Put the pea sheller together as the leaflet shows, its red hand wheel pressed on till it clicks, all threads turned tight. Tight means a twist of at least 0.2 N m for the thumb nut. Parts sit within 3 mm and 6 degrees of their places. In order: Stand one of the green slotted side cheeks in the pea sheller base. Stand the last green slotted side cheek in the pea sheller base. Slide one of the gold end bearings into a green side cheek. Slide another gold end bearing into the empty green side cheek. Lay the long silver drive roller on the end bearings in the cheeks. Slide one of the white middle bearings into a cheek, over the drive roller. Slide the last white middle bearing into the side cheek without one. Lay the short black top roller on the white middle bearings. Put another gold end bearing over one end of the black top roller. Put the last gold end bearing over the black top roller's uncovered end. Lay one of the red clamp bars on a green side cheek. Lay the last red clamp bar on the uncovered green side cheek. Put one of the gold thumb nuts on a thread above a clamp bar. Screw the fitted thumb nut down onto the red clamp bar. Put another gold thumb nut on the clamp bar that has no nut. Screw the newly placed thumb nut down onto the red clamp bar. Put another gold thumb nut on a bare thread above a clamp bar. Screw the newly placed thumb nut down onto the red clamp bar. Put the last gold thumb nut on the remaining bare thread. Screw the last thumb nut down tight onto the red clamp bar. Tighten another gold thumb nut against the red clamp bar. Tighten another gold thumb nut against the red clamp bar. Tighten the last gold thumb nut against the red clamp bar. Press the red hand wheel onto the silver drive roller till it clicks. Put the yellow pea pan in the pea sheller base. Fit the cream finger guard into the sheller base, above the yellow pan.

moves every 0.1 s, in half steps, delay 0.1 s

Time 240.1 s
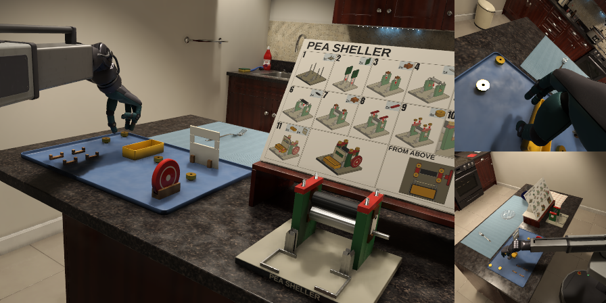C518 R430580549498600499558502582040t515520622i524575623m506575623r492531578l482532570e416529497

R432524578
R449522560502502500500
R465518537
R485510515
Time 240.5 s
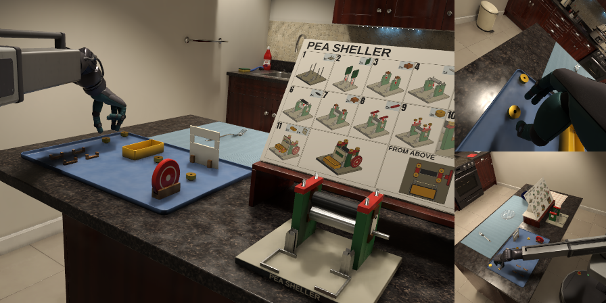C518 R416585563498600499559502581040t515520622i524575623m506575623r492531578l482532570e404533513

hold
R504498500500500500500
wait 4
R504498498
hold
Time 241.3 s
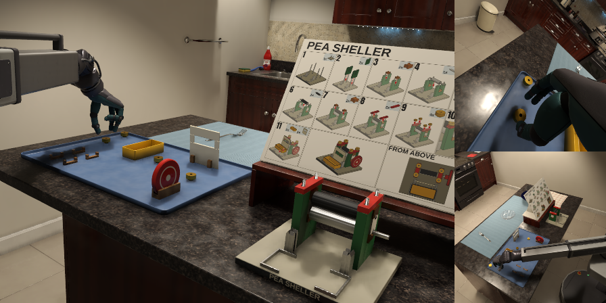C518 R415586564498600500559501581040t515520622i524575623m506575623r492531578l482532570e401534515

R504498498
hold
hold
R502516500
R504532498500498500500
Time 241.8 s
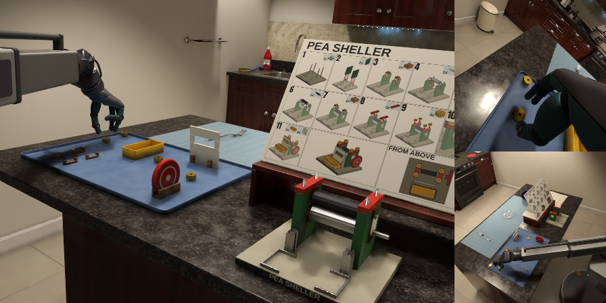C518 R415585564498600500559501581040t515520622i524575623m506575623r492531578l482532570e402534514

R504538498
R502532498
R502520500
R502506500
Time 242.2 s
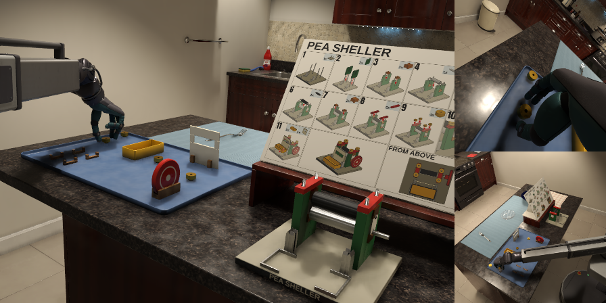C518 R416592564499600499558501581040t515520622i524575623m506575623r492531578l482532570e402540514

hold
hold
Rt500503500i500497500m500497500
Rt500507500i500493500m500494500
Rt500510500i500490500m500491500
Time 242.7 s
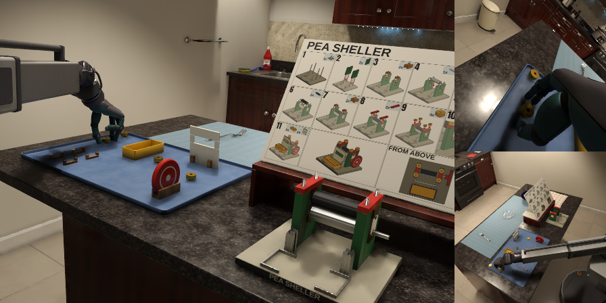C518 R416593564499600499558501581039t515520622i524574623m506575623r492531578l482532570e402541514

Rt500510500i500491500m500490500
Rt500504499i500498499m500498499r500500499
Rt501511496i499494498m500495498r500499496l501499497
Rt502518493i499491497m500492496l501499496
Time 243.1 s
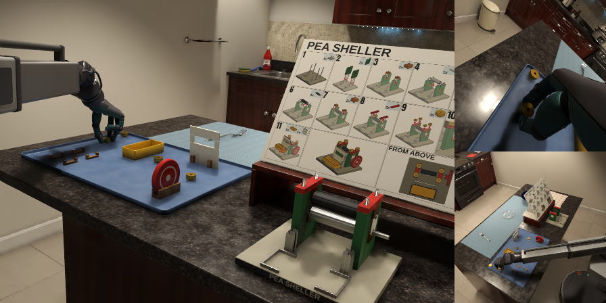C518 R416593564499600499558501581021t515529622i524565623m506565623r492531578l482532570e402541514

Rt502515495i499491498m500492497r500499496l502499496
Rt501510497i499493499m500494498r500499496l502500496
Rr500499496l502500496
Rr500499496l501499496
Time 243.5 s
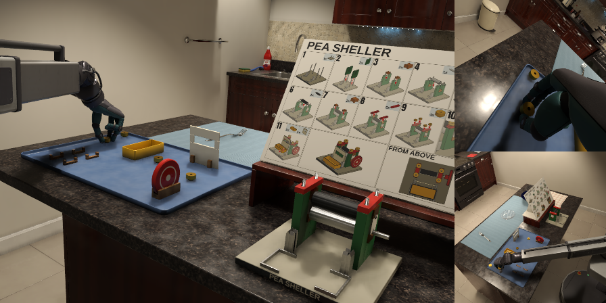C518 R416593564499600499558501581018t515532621i524564622m506565622r492530574l483531565e402541514

Rr500499496l500499496
Rr500499496l500499496
Rl501499502
Rl501500503
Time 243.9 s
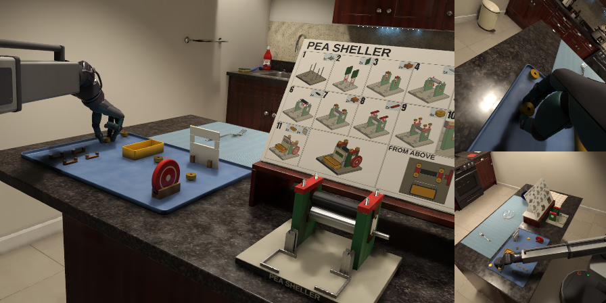C518 R416593564499600499558501581018t515532621i524564623m506565622r492528569l484529561e402541514

hold
Rl501500503
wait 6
R508480493500504500500
R515462483500508500500
R535452459500514500500
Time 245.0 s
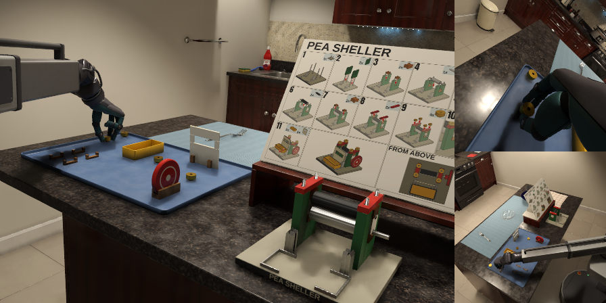C518 R416591563499600500560501580018t515532621i524564623m506565622r492528570l484529562e402540514

R555454434498520500500
R568458419498522500500
R572462416500520500500
R574468414500518500500
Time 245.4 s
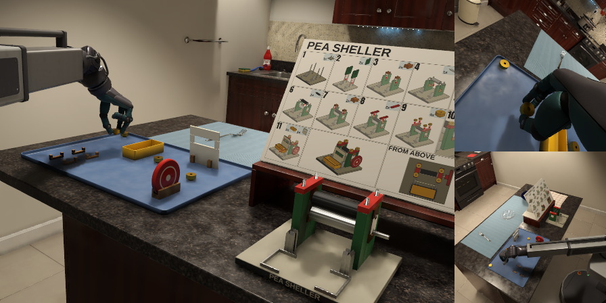C518 R427582550498600500570501571018t515532621i524564623m506565622r492528570l484529562e408531504

R574470414498516500500
R574472414498516500500
R574474414498516500500
R574476414498516500500
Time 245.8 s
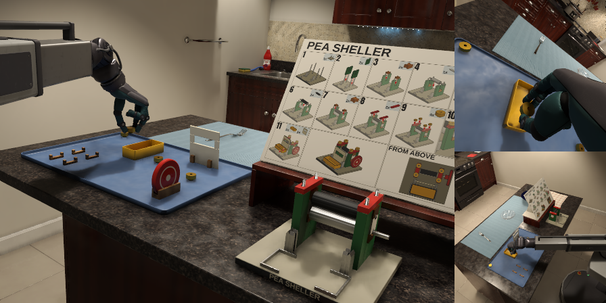C518 R442576532498600500578502563018t515532621i524564623m506565622r492528570l484529562e418526489

R574476414498516498500
R573476412500516498500
R573476412500516500500
R574478414498516500500
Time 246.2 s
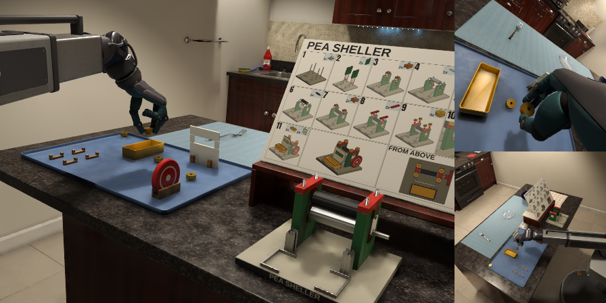C518 R457571514498600500585501553018t515532621i524564623m506565622r492528570l484529562e428522473

R574478414498516500500
R574478414498514498500
R573480412498514498500
R573480412498516500500
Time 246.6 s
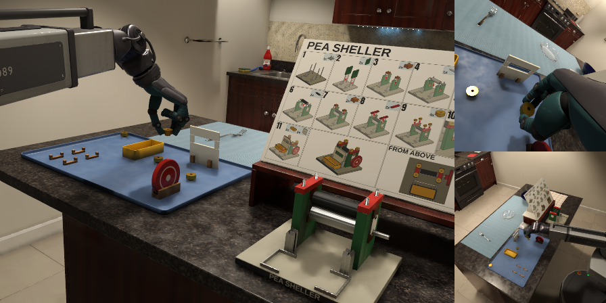C518 R472566496499600500590501544018t515532621i524564623m506565622r492528570l484529562e439518459

R574480414500516500500
R574482414500516498500
R573484412498516498500
R573482412498516500500
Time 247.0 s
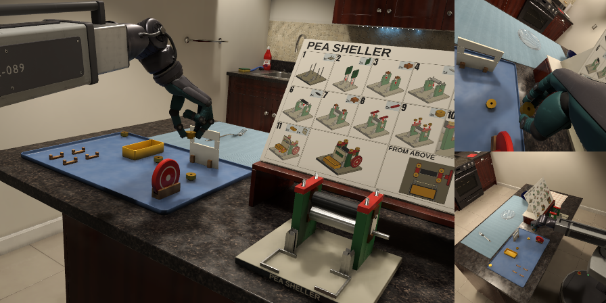C518 R486562478499600500594501533018t515532621i524564623m506565622r492528570l484529562e449515445

R575482412498514500500
R576484414498514500500
R574486414498516498500
R573486412500518498500
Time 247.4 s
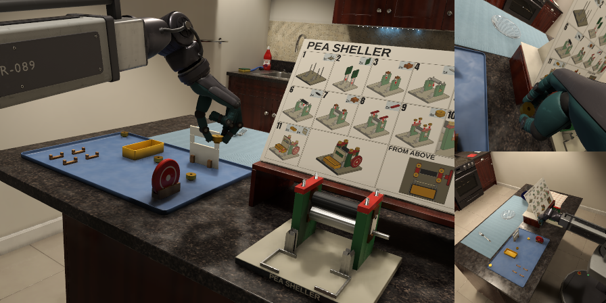C518 R502559460498600500597502523018t515532621i524564623m506565622r492528570l484529562e460512431

R573486412500516498500
R575488412498516500500
R575490412498518500500
R574492414498518498500
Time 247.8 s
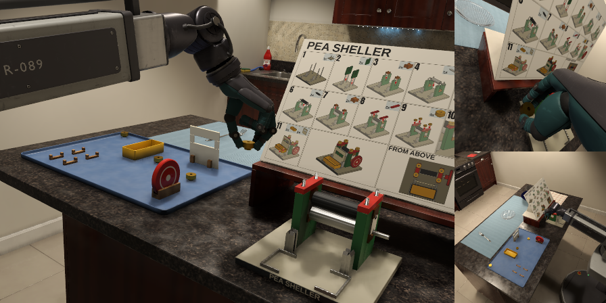C518 R517556441498600500599502511018t515532621i524564623m506565622r492528570l484529562e471510419

R574494414498518498500
R574498414500520498500
R570502418500522500500
R553510436498520500500
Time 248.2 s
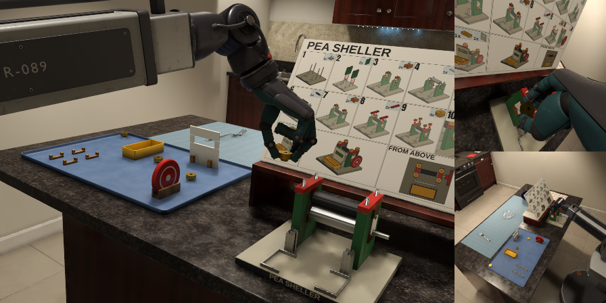C518 R532555423499600501600501498018t515532621i524564623m506565622r492528570l484529562e483509407

R537516457498516498500
R519514481498510498500
hold
hold
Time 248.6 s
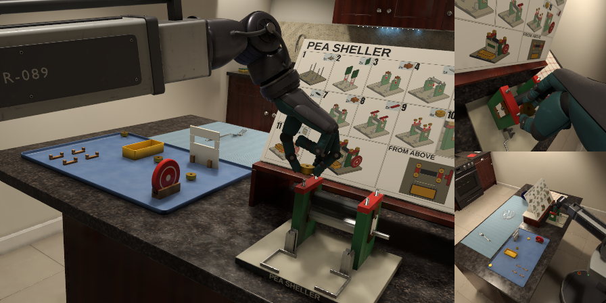C518 R538558415499600500599501488018t515532621i524564623m506565622r492528570l484529562e490511402

hold
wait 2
R500502502
hold
hold
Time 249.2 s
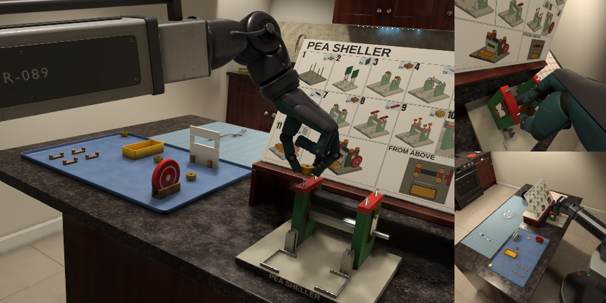C518 R538558415499600500599501488018t515532621i524564623m506565622r492528570l484529562e489511403

hold
R500500500504500500500
R498502500506502498500
R498506500
R500508500502500500500
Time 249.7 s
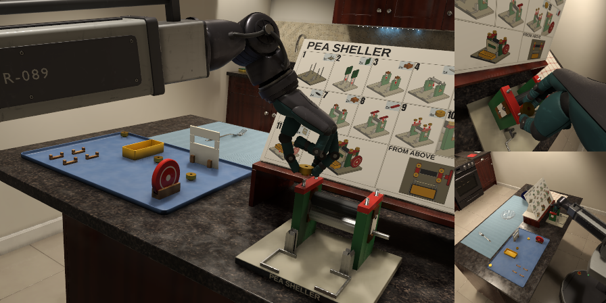C518 R537558416500600502599501487018t515532621i524564623m506565622r492528570l484529562e489512402

R502508500
hold
R502506500
R502510500
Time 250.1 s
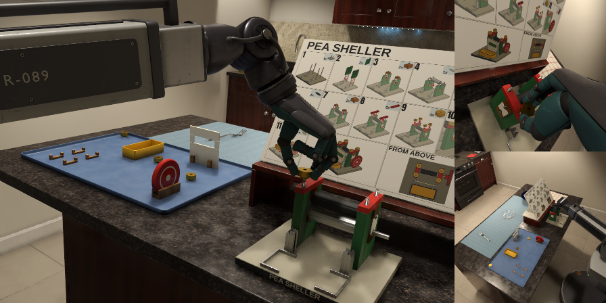C518 R537559416500600503599501488018t515532621i524564623m506565622r492528570l484529562e488513401

R500512500
R500512500
hold
hold
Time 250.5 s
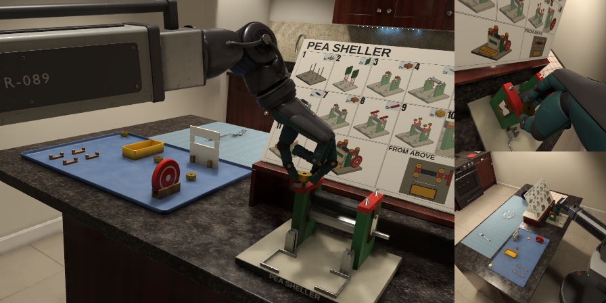C518 R537561415500600503599501487018t515532621i524564623m506565622r492528570l484529562e488514401

hold
Rt501508498i499495499m500495499r500500498l500500502
Rt500503499i500498499m500498499r500500499l500500501
Rt500499500i500501500m500501500r499500500l501500500
Rr499500500l501500500
Rt500499500i500501500r500500499
Rt500499500m500501500r500500499
Rt500497500i500503500m500503500
Rt500492500i500507500m500507500r500501502l500501502
Rt500491501i500507500m500508500r499502505l499501504
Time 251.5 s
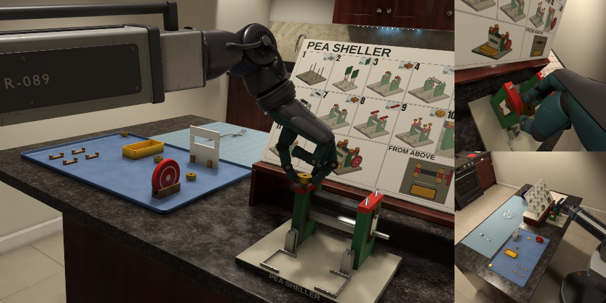C518 R537562415500600503599501487023t515530621i524567623m506569622r492528570l484529562e488515401

Ri500505500m500504500
Rl499502505
Rr500501503l500502504
R506500500t500499500l500502504
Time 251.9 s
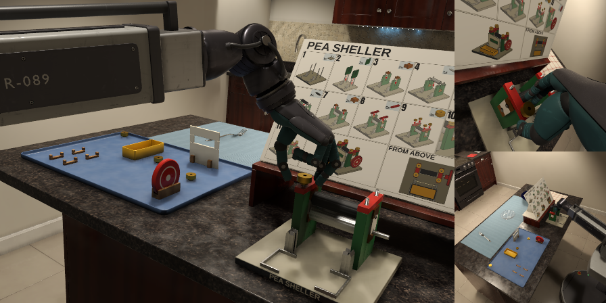C518 R537562416500600503599501487039t515521622i524574623m506575623r491530575l482530566e488515401

R519498492498500500500
R533498487496500500500l500501502
R530498500
R519500519
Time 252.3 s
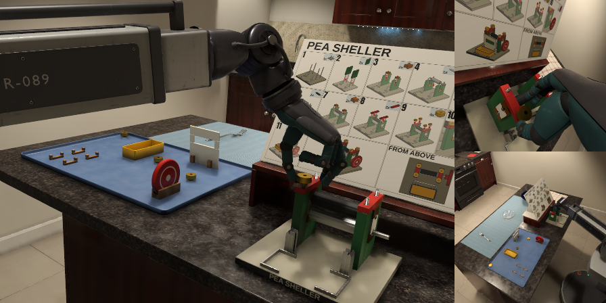C518 R540561414500600501599501488041t515519622i524574623m506575623r491531578l482532569e491514401

R520500525
R530502520t502508499
R539502507t502511499
R540502493t501512498
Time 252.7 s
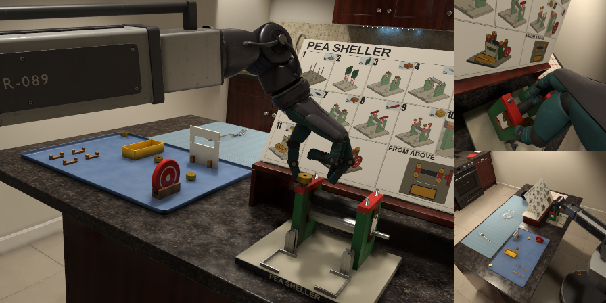C518 R544561418499600501599501488047t515513623i524574623m506575623r491531578l482532570e495514405

R532500477t499511498
R520500470t498506499
R502500470t499498500
R486500473t499496501
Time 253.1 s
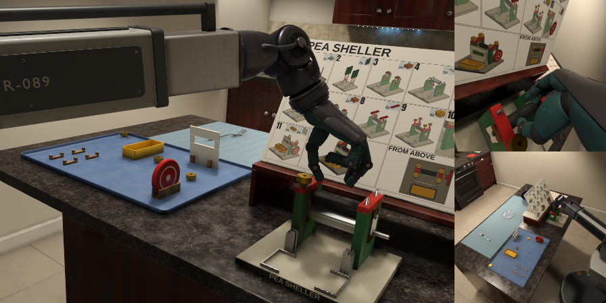C518 R551561414499600501599501487035t516525621i524574623m506575623r491531578l482532570e501514402

R473500484t499495501
R467500495
R467502509
R472502522t501493501
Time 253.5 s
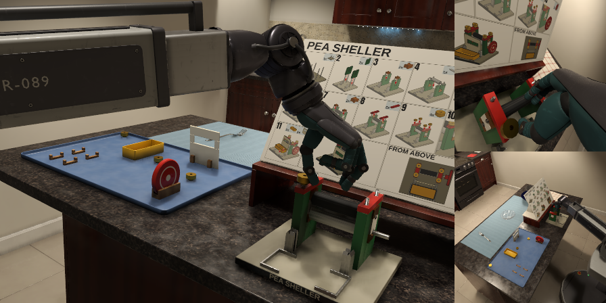C518 R546561410500600501599500487034t514525621i524574623m506575623r491531578l482532570e496514398

R485502533t503492501
R499502536t507492502
R517502535t510497501
R532502526t511502501
